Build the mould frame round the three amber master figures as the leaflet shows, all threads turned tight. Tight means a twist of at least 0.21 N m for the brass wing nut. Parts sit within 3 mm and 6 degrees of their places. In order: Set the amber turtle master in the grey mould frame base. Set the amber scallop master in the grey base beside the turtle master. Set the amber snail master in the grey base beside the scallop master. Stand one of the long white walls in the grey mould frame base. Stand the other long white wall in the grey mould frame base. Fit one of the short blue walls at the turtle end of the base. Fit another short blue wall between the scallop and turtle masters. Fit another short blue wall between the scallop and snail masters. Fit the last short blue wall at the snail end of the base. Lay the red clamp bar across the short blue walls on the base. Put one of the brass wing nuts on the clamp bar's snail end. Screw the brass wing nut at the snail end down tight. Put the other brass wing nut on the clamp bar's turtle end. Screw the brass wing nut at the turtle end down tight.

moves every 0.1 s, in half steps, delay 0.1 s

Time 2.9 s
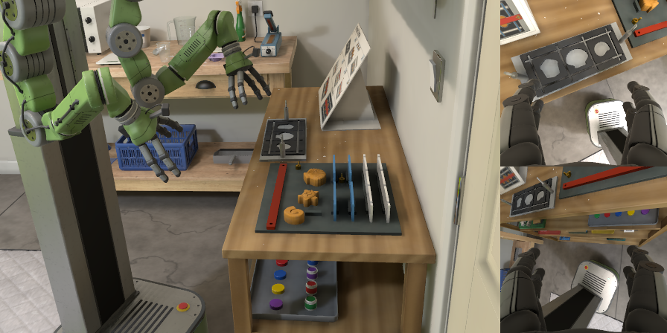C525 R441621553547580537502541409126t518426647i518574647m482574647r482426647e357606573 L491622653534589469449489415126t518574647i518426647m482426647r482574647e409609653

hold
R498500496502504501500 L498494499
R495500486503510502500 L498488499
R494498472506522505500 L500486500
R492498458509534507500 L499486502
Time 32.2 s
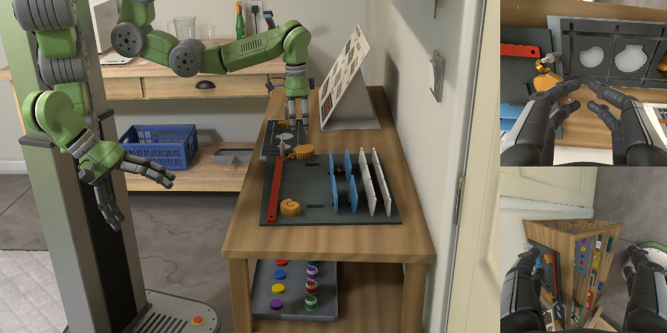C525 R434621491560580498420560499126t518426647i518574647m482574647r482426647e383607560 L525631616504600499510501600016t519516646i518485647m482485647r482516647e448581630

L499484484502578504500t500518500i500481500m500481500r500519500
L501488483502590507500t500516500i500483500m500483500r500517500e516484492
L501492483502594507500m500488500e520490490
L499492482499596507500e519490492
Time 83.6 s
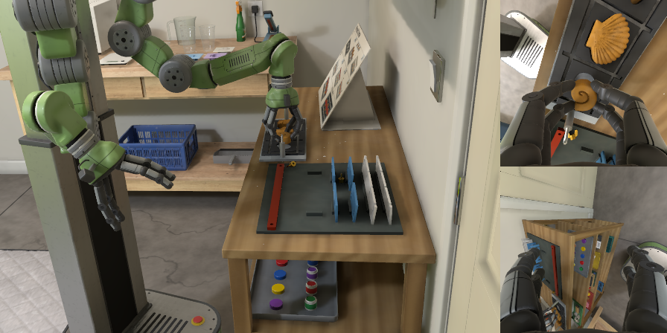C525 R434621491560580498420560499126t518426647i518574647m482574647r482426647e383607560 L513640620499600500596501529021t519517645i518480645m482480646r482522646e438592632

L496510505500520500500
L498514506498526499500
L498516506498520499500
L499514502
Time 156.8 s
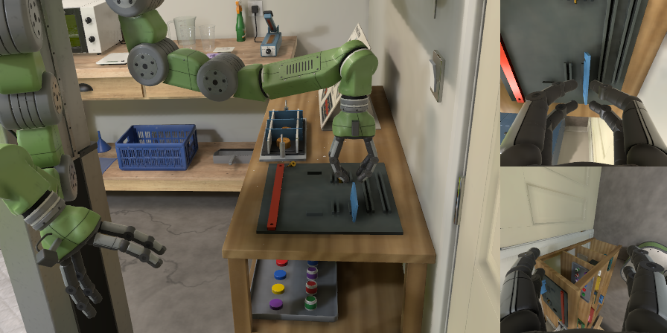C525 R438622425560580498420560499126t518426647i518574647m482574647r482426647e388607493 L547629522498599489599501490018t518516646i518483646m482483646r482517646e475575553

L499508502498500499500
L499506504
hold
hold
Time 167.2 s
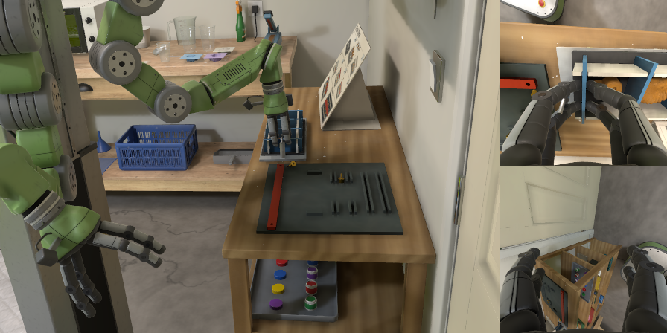C525 R438621425560580498420560499126t518426647i518574647m482574647r482426647e388608493 L512641610512599499510500599004t518510646i518490647m482490646r482510646e439595573

L499494502t500507500i500493500r500507500
L499484502t500505500i500495500r500505500
L498474499
L498460499
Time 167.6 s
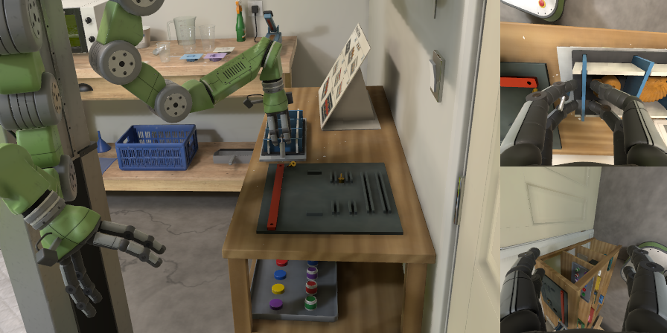C525 R438621425560580498420560499126t518426647i518574647m482574647r482426647e388608493 L512639610512599499510500599018t518517646i518484647m482484646r482517646e439594573

L498450499
L498450499
L500458500
L500468500
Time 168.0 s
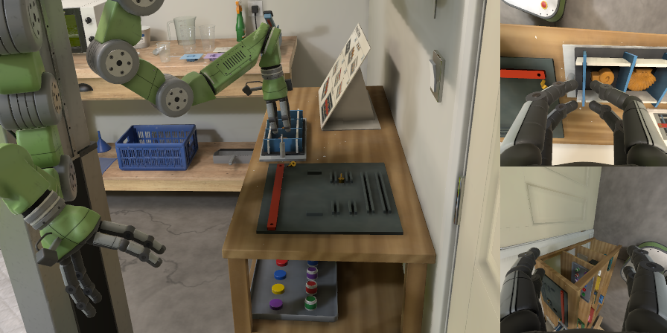C525 R438621425560580498420560499126t518426647i518574647m482574647r482426647e388608493 L512629610513599499510500599018t518517646i518483647m482484646r482517646e440591574

L497478500
L497490500
hold
hold
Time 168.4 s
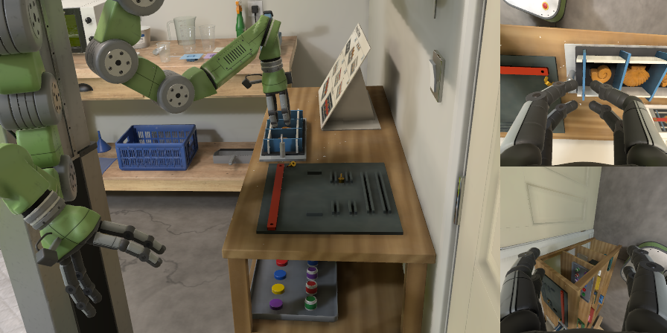C525 R438621425560580498420560499126t518426647i518574647m482574647r482426647e388608493 L512625610513599499510500599018t518517646i518483647m482484646r482517646e441589574

hold
hold
hold
L500500500
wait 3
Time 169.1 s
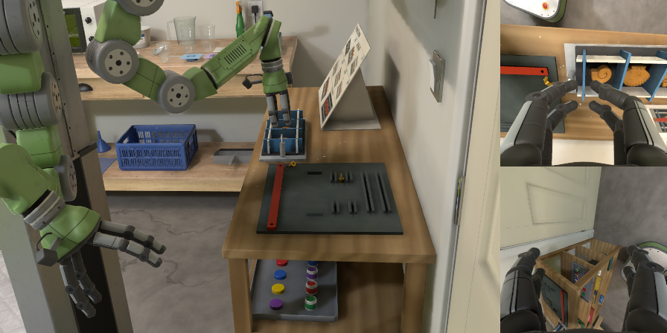C525 R438621425560580498420560499126t518426647i518574647m482574647r482426647e388608493 L512625610512599499510500599018t518517646i518483647m482484646r482517646e441589574

B497503500
B490511500
B480522500
B470532500
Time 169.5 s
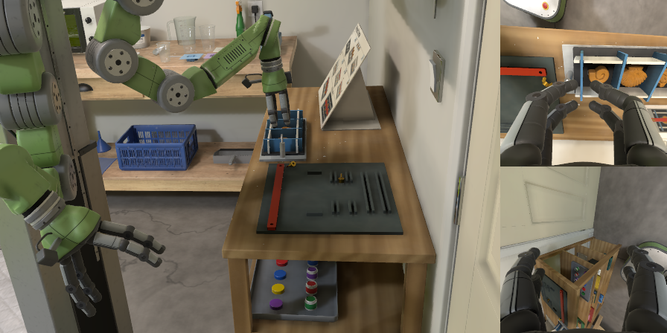C525 R437622427560580499420560499126t518426647i518574647m482574647r482426647e387608495 L511625613512599500510499599018t518517646i518483647m482483646r482517646e440589577

B463538499
B461541499
B463539500
B469533500
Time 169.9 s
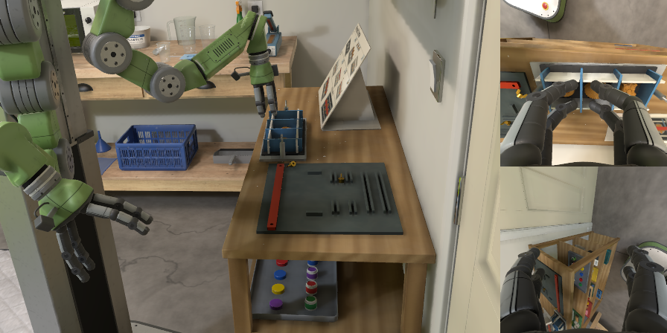C525 R428621452560580497420560499126t518426647i518574647m482574647r482426647e379607516 L502625637513599499510500599018t518517646i518483647m482483646r482517646e433589597

B477525500
B487514500
hold
hold
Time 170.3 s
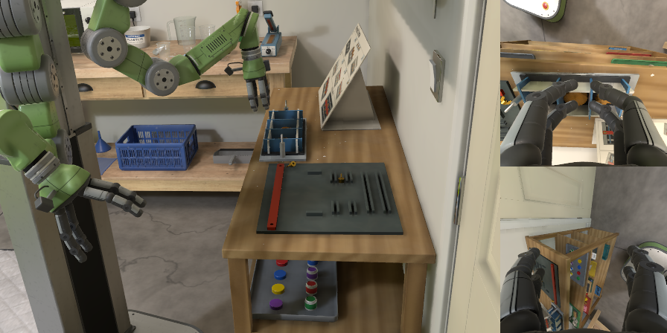C525 R424621464560580497420560499126t518426647i518574647m482574647r482426647e374608530 L498626649513599499510500599018t518517646i518483647m482483646r482517646e427589611

hold
hold
hold
hold
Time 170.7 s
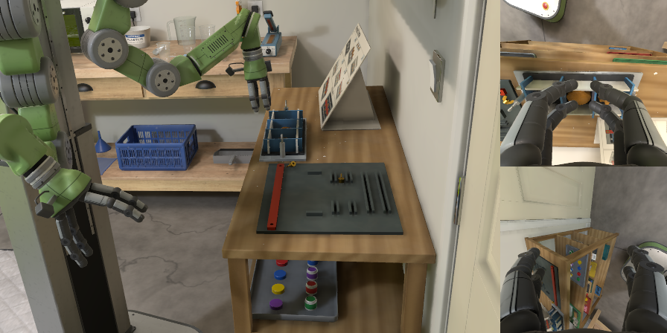C525 R424622461560580498420560499126t518426647i518574647m482574647r482426647e374608530 L498625646512599499510499599018t518517646i518483647m482483646r482517646e428589611

hold
hold
hold
Li500499500m500499500
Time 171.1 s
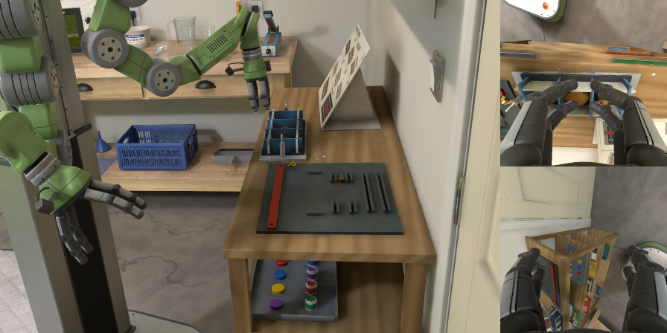C525 R424621462560580498420560499126t518426647i518574647m482574647r482426647e374608530 L498626648512599499510500599018t518517646i518483647m482483646r482517646e428589611

Lt500507503i500493503m500493503r500507503
Lt500521505i500475505m500475505r500525505
Lt500543503i500456503m500460503r500540503
Lt500548498i500452498m500455499r500545499
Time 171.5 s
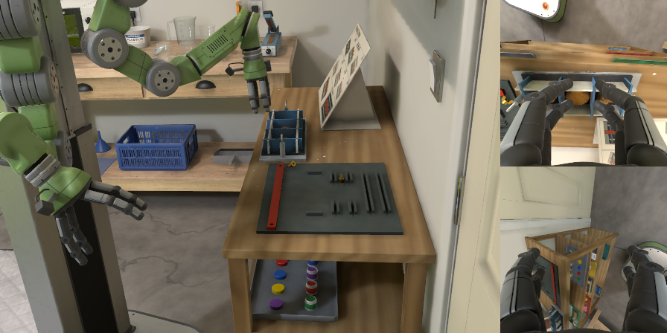C525 R424621462560580498420560499126t518426647i518574647m482574647r482426647e374608530 L498625647512599499510500599045t518530650i518470651m482470650r482530650e428589611

Lt500534496i500464495m500463495r500537495
Lt500517496
Lt500508497m500490497r500510497
Lt500504499
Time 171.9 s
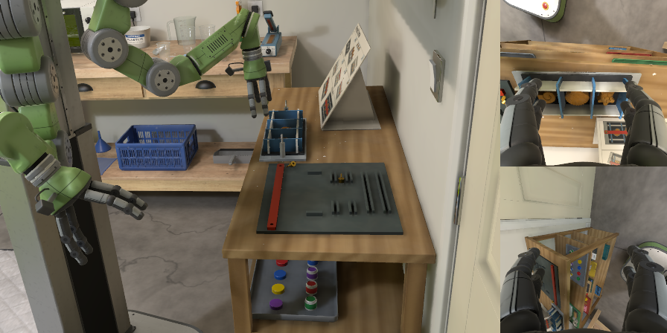C525 R424621462560580498420560499126t518426647i518574647m482574647r482426647e374608530 L498625647512599499510500599126t518572647i518427647m482428647r482572647e428589611

hold
Lt500496501i500501500m500502500r500498500
L499492492t500486500i500507500m500507500r500493500
L500484480500498500500t500488500i500511500m500512500r500488500
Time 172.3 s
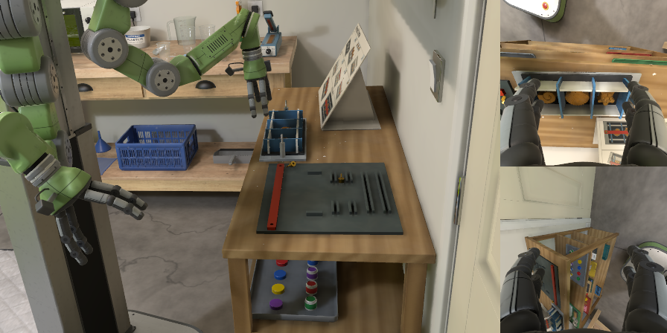C525 R424621462560580498420560499126t518426647i518574647m482574647r482426647e374608530 L498625647512599499510500599126t518573647i518427647m482428647r482572647e428589611

L500480457499494502500t500490499i500510499m500511500r500489500
L503480434498488506500t500494499i500510499m500511499r500489499
L505486412498476509500t500494500i500510500m500511500r500489500
Re501500498 L507488399497464510500t500495500i500512500m500511500r500489500e495480484
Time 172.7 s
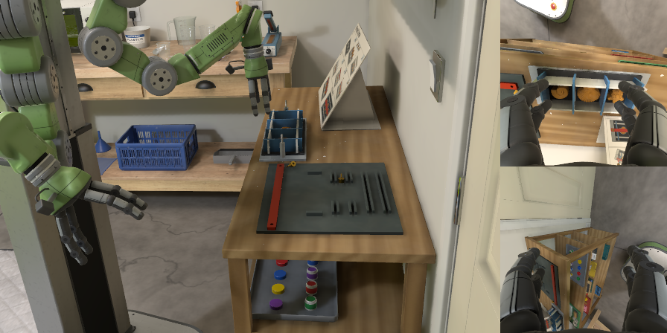C525 R424621462560580498420560499126t518426647i518574647m482574647r482426647e374608530 L499621636510600499503500600102t518559646i518441647m482442647r482558647e427587609

Re500502500 L505492395496456512500t500495500i500512500m500512500r500488500e497468485
L505494395499452512500t500494500i500511498m500512496r500488496e504474485
L505496395498448509500t500493500i500512493m500512492r500488492e507486488
Re499498502 L505498395498448503500t500492500i500512488m500513486r500487486e508490486
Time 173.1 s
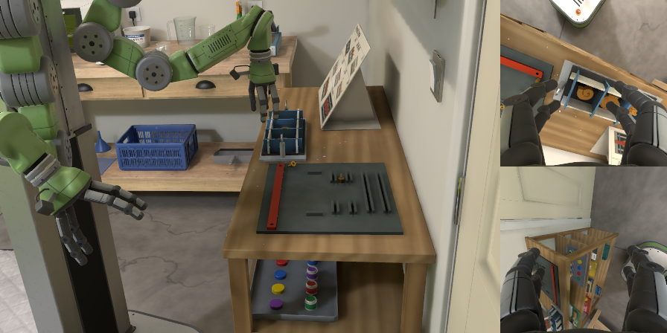C525 R424621462560580498420560499126t518426647i518574647m482574647r482426647e374608530 L500620613501600501469499595081t518552647i518455646m482457645r482543645e426583606

L504500397499448502500t500491497i500513486m500512487r500488487e508498486
L504500397497448500500t500491494i500511490m500510492r500489492e514500485
L505502395498448499500t500491490i500510495m500510497r500490497e518502483
L505504395498448499500t500489487i500508498m500503499r500497499e524506478
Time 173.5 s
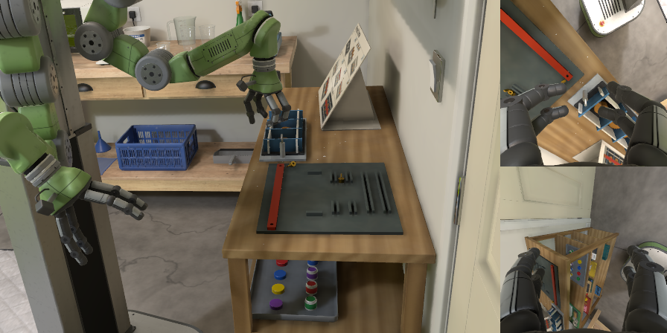C525 R424621462560580498420560499126t518426647i518574647m482574647r482426647e374607530 L501620590500600501434499576054t518541643i518471631m482471631r482528631e429581603

L506508398495448496500t500489489m500505499r500496499
L506514398492448494500t500491494
L504522400489450489500t500493498i500501500
L504532404485450486500t500494500m500501500
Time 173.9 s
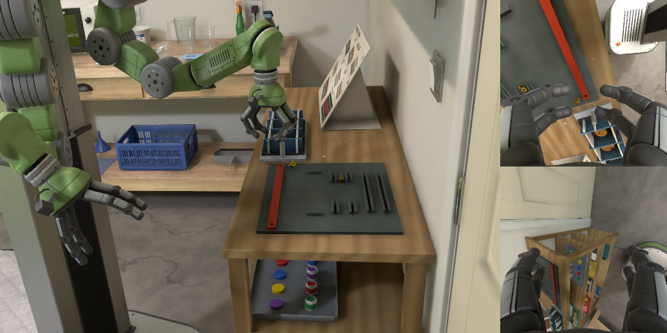C525 R424621462560580498420560499126t518426647i518574647m482574647r482426647e374608530 L503623567503600499410503544035t518528631i518477630m482476630r482524630e434585597

L502542416485458486500t500503502i500504499m500504499r500496499
L502554426484468488500t500498500i500500501m500500501r500499500
L502558448487478490500i500499500m500499500
L500556470491488493500
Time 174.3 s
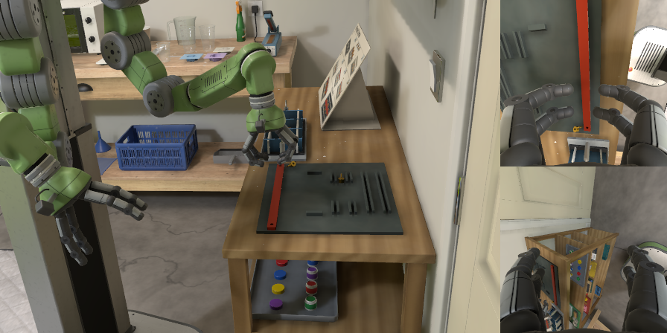C525 R424621462560580498420560499126t518426647i518574647m482574647r482426647e374608530 L503633549513599492402514516032t518526631i518478630m482478631r482522630e435597593

L500544487494496495500i500499500m500499500
L498532499
L500520503
L500510503
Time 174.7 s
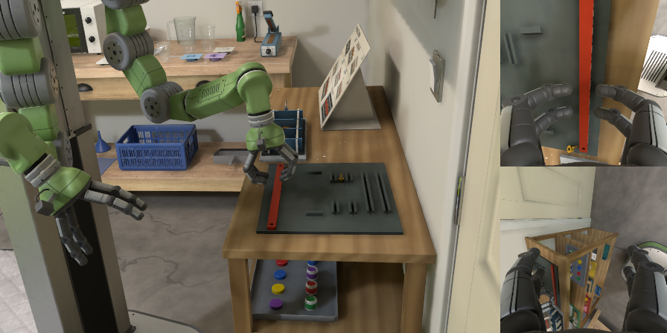C525 R424621462560580498420560499126t518426647i518574647m482574647r482426647e374608530 L503642546516598490402517512031t518523631i518477631m482477631r482522630e432602593

L500506503
hold
L499500502
L497500500
hold
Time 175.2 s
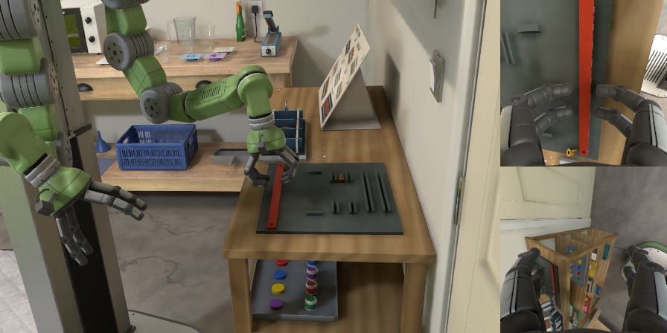C525 R424621462560580498420560499126t518426647i518574647m482574647r482426647e374608530 L504644546516598490402517513031t518523631i518477631m482477631r482522630e432602594

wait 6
L499498502
L499498504
hold
hold
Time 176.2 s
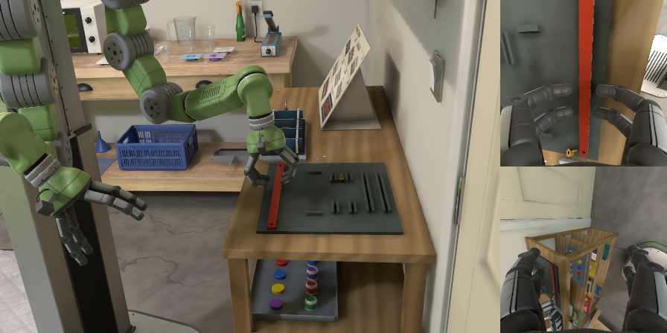C525 R424621462560580498420560499126t518426647i518574647m482574647r482426647e374608530 L504644546516598490402517513031t518523631i518477631m482477631r482522630e432602594

hold
L498508499502498504500
L501516498507498511500
L504524498511496519500
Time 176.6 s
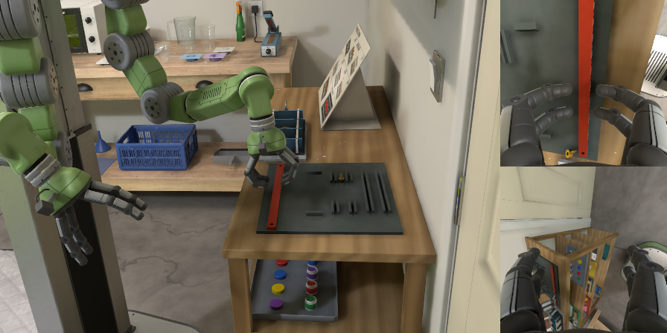C525 R424621462560580498420560499126t518426647i518574647m482574647r482426647e374608530 L504645546514599491402515512031t518523631i518477631m482477631r482522630e432602594

L504528498513496523500
L501524498511498516500
L499518502507498508500
L498512503
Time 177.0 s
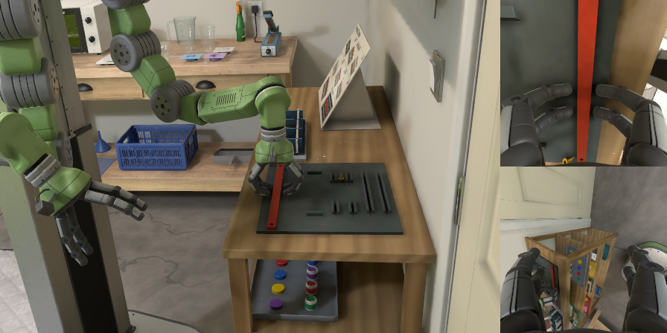C525 R424622462560580498420560499126t518426647i518574647m482574647r482426647e374608530 L504651546501600500401501510031t518523631i518477631m482477631r482522630e440599589

L499506502
L499502502
hold
hold
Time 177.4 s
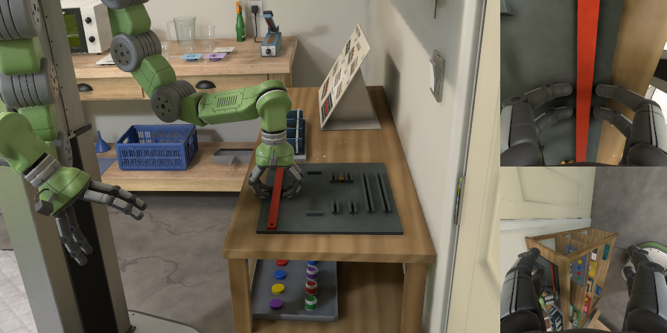C525 R424621462560580498420560499126t518426647i518574647m482574647r482426647e374608530 L504652546500600500400500510031t518523631i518477631m482477631r482522630e440600588

Lt500497500i500503500m500503500r500498500
Lt500495500i500505500m500505500r500495500
hold
Lt500496500i500505500m500505500r500495500
Li500505500m500505500r500495500
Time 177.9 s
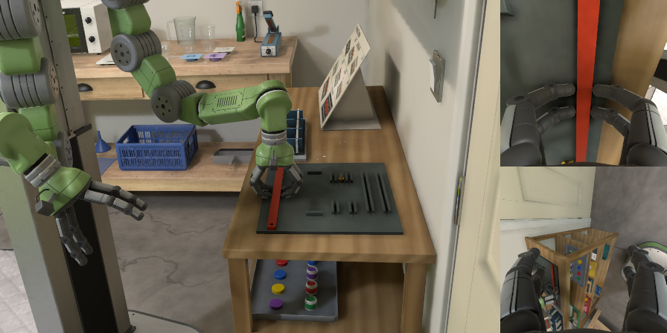C525 R424621462560580498420560499126t518426647i518574647m482574647r482426647e374608530 L504652546500600500400500510022t518519630i518481630m482481631r482518630e440600588

Lt500498500i500505500m500505500r500495500
Lt500502500i500502500m500500499r500501500
Lt500499499i500504498m500504498r500496498
Lt500495497i500508495m500509495r500491495
Lt500492496i500512493m500513493r500487493
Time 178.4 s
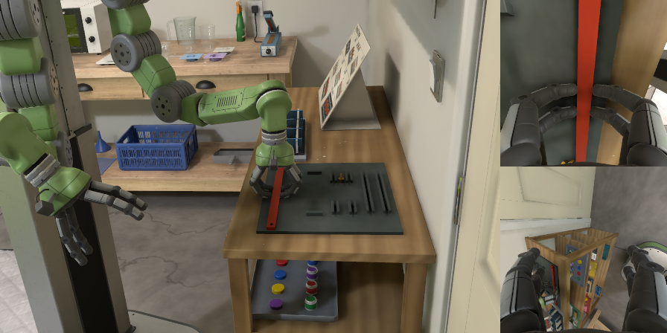C525 R424621462560580498420560499126t518426647i518574647m482574647r482426647e374608530 L504652546500600500400500510018t518518630i518485630m482484630r482517630e440600588

Lm500512494
Lt500494497i500510495
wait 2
L497484500
L499466502
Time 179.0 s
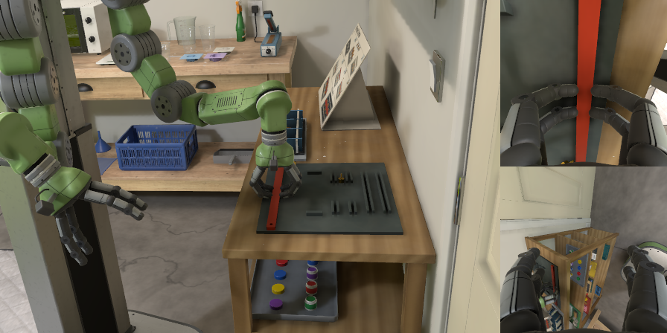C525 R424621462560580498420560499126t518426647i518574647m482574647r482426647e374608530 L504652546500600500400500510015t518517630i518485629m482485630r482516630e440600588

L499442507
Re500498500 L501424518e505472504
L504416546498500499500
L507420576
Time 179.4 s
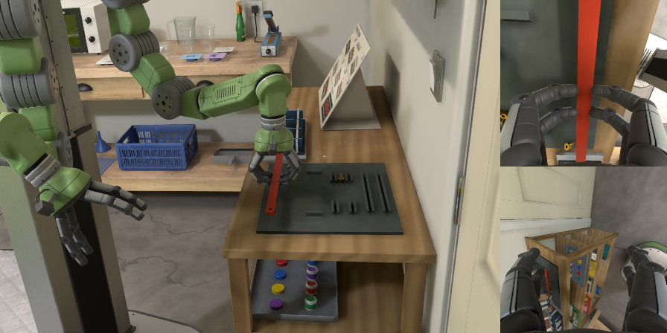C525 R424621462560580498420560499126t518426647i518574647m482574647r482426647e374608530 L504641548501600500400501510015t518517630i518485630m482485630r482516630e441596588

L508436600
Re500502500 L512454615500500500500e481460538
Re498502499 L512470621e478460538
L513480624503500500500e484476533
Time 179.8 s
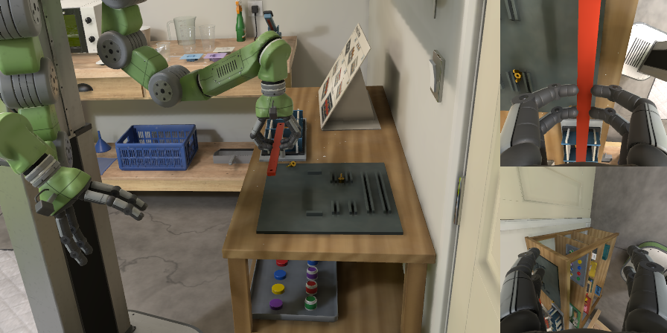C525 R424621462560580498420560499126t518426647i518574647m482574647r482426647e374608530 L507627568502600498401502510015t518516630i518485630m482485630r482516630e438589596

L512488625e492486529
Re500496503 L513494627503498500500e496488528
L513500627e502490527
L512502625
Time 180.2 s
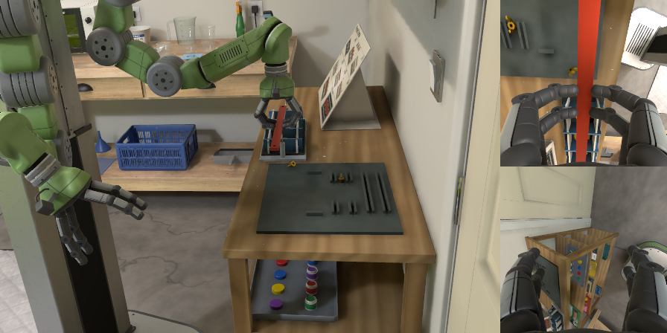C525 R424621462560580498420560499126t518426647i518574647m482574647r482426647e374607530 L510624594502600499400502510015t518516630i518485630m482485630r482516630e436585602

L510502627
L512504625503500502500
L511508617
L509510606
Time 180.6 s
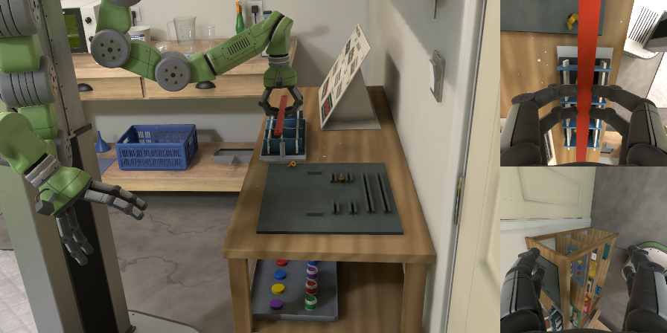C525 R424621462560580498420560499126t518426647i518574647m482574647r482426647e374607530 L513625621501600499400501509015t518516630i518485630m482485630r482516630e439584609

L508514587
L504518564502498501500
L500520536
L499520514
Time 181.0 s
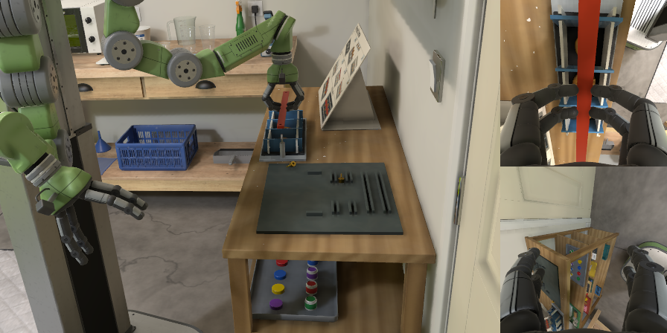C525 R424621462560580498420560499126t518426647i518574647m482574647r482426647e374607530 L515629640500600499400500509015t518516630i518485630m482485630r482516630e444584615

L498514503
L497508500
L497504498501500498500
hold
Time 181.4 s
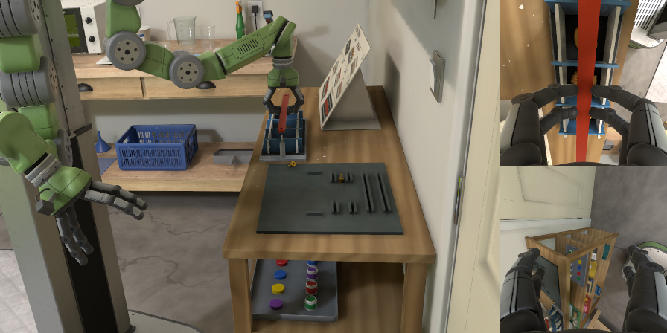C525 R424621462560580498420560499126t518426647i518574647m482574647r482426647e374607530 L515632642500600500400500508015t518516630i518485630m482485630r482516630e445585615

L497498500
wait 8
L498498499
hold
hold
hold
hold
